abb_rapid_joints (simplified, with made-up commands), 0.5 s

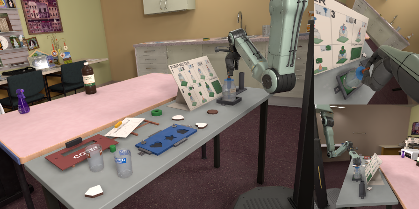R joints 73 -3 127 -15 -86 20, 175 -445 155, 0 -6 -100, -13 -99 6, 0, tips 22 42 128, 25 67 131, 8 54 76, -13 52 67. Torso joints 617. Base. Camera 480 940 458, 9 -95 -31, -99 -6 -9
MoveAbsJ [73.4,-3.2,127.0,-14.9,-85.9,20.1], v10, fine, tool0;
g_MoveTo 0.0;
Set_thumb [21.6,42.1,128.3];
Set_index [24.6,66.8,130.7];
Set_middle [8.2,54.2,75.8];
Set_ring [-13.4,51.7,67.3];
Set_torso [616.9];
Set_base [0.0,0.0,0.0];

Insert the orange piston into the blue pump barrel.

MoveAbsJ [73.2,-4.3,124.4,-15.2,-82.5,21.2], v40, fine, tool0;
g_MoveTo 0.2;
Set_thumb [24.8,60.4,118.3];
Set_index [28.6,48.8,118.6];
Set_middle [8.2,54.3,75.9];
Set_ring [-13.4,51.0,67.5];
